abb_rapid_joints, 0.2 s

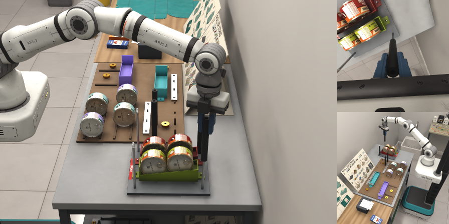R joints 22 56 48 0 76 90, 729 -270 242, -1 0 -100, 93 -38 0, 18. Torso joints 610. Base. Camera 616 -1439 1044, 0 84 -54, 100 0 1
MoveAbsJ [21.9,56.4,47.8,-0.3,76.0,90.3], vmax, fine, tool0;
g_MoveTo 18.1;
Set_torso [609.9];
Set_base [0.0,0.0,0.0];

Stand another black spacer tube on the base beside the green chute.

MoveAbsJ [21.8,57.9,51.3,-0.4,70.9,90.4], vmax, fine, tool0;
g_MoveTo 12.0;
